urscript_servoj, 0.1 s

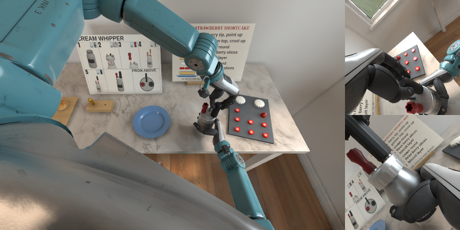R joints 11 -3 -29 60 129 -29 -42, 435 99 84, 2 100 -3, 100 -2 -1, 34, tips 15 20 122, 21 74 124, 4 64 123. L joints 107 29 -122 109 74 -32 36, 438 46 226, -4 3 -100, -59 80 5, 17, tips 16 -28 124, 24 -59 126, 6 -60 125. Torso joints 453. Base. Head 30 57. Camera 88 34 637, 47 27 -84, 50 -87 0
servoj([0.1961, -0.0518, -0.5053, 1.0493, 2.2429, -0.5137, -0.7333]) # right
rq_move(166) # right
set_thumb([0.015, 0.020, 0.122]) # right
set_index([0.021, 0.074, 0.124]) # right
set_middle([0.004, 0.064, 0.123]) # right
servoj([1.8706, 0.5086, -2.1272, 1.8993, 1.2997, -0.5606, 0.6301]) # left
rq_move(210) # left
set_thumb([0.016, -0.028, 0.124]) # left
set_index([0.024, -0.059, 0.126]) # left
set_middle([0.006, -0.060, 0.125]) # left
set_torso([0.453])
set_base([0.000, 0.000, 0.0000])
set_head([0.5249, 0.9960])

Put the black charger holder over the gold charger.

servoj([0.1980, -0.0582, -0.5012, 1.0384, 2.2418, -0.5163, -0.7449]) # right
rq_move(206) # right
set_thumb([0.018, 0.053, 0.114]) # right
set_index([0.020, 0.057, 0.121]) # right
set_middle([0.004, 0.050, 0.117]) # right
servoj([1.8058, 0.5310, -2.0673, 1.8030, 1.6598, -0.5450, 0.0040]) # left
rq_move(249) # left
set_thumb([0.017, -0.047, 0.118]) # left
set_index([0.022, -0.050, 0.122]) # left
set_middle([0.005, -0.052, 0.121]) # left
set_torso([0.455])
set_base([0.000, 0.000, 0.0001])
